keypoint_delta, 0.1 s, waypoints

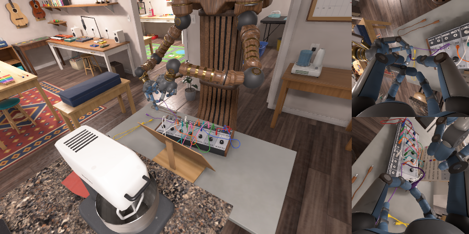R -176 678 1126, 50 58 -65, -79 0 -61, 3, tips 0 -10 162, 116 0 177, 0 13 163, -116 0 177. L -141 591 1080, -35 82 46, 92 40 -2, 52, tips 0 36 179, 36 0 179, 0 -36 179, -36 0 179. Base. Camera 879, -5 59 80, 100 9 0

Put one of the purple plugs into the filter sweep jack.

R500500500495500498502500504t500523478i500500500m500464460r500500500 L479549529503502498494499498t500501500i500500500m500499500r499500500 B500500500
